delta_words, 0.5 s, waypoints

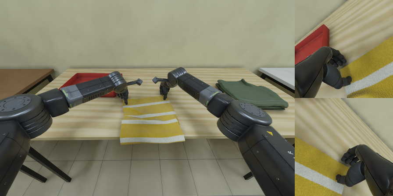R 105 449 587, -3 100 0, -17 -1 98, 42, tips 15 18 125, 21 75 126, 4 75 126, -13 76 122, -28 78 109. L -132 451 542, 3 100 1, 17 0 -98, 42, tips 15 -19 124, 21 -75 125, 4 -75 125, -12 -76 122, -27 -78 109. Base. Head 0 29. Camera 469, 0 63 78, 100 0 0

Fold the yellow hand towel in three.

R down 6 near 2 close 1t500500500i500500500m500501500r500500500l500500500 L down 6 near 1 open 1t500500500i500500500m500499500r500500500l500500500 B500500500 E500500
